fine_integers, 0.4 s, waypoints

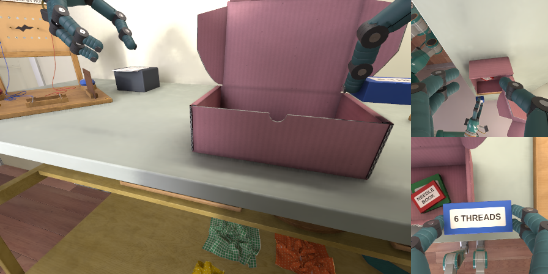R 444 -125 900, 35 -1 -93, -2 -100 1, 92, tips 0 -57 145, 12 52 147, -12 52 146. L 483 283 936, -1 -64 -77, 98 -14 10, 59, tips 0 39 146, 12 -38 146, -12 -38 147. Base. Head 17 25. Camera 183 27 936, 86 26 -43, 29 -96 0
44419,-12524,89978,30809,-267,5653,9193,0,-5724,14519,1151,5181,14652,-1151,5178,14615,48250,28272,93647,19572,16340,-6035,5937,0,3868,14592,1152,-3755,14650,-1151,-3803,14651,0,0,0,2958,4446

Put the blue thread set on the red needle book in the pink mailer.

47231,-1927,88987,30833,-259,5631,7739,0,-4740,14578,1151,4432,14668,-1152,4345,14630,48244,28285,93655,19562,16335,-6037,5891,0,3840,14519,1152,-3788,14654,-1152,-3839,14660,3,0,0,2936,4446
